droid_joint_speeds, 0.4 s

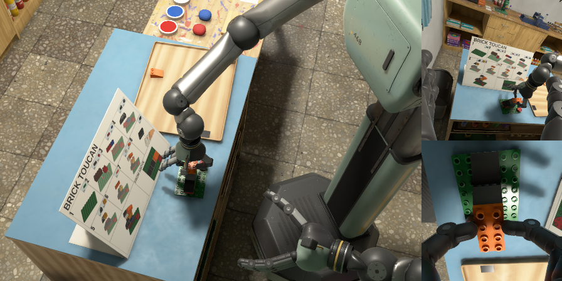R joints 43 15 -54 60 -77 -48 140, 540 -116 854, 1 0 -100, 90 -44 1, 25, tips 0 -24 129, 23 92 137, 0 18 129, -23 92 137. L joints -8 38 35 126 -68 6 164, 510 288 1266, 70 -67 -24, -61 -74 26, 126, tips 0 76 145, 23 -74 147, 0 -74 147, -23 -74 147. Torso joints 926. Base. Camera 733 585 2166, -18 -50 -85, -95 32 2

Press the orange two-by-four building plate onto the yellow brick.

[0.00, 0.01, 0.01, 0.03, -0.04, -0.01, 0.04, 0.78, 0.000, -0.015, 0.003, 0.000, 0.000, 0.000, 0.000, 0.017, 0.002, 0.000, 0.000, 0.000, -0.01, 0.00, 0.01, 0.01, 0.00, 0.00, 0.00, 0.00, 0.000, 0.000, 0.000, 0.000, 0.000, 0.000, 0.000, 0.000, 0.000, 0.000, 0.000, 0.000, 0.001, 0.000, 0.000, 0.000]
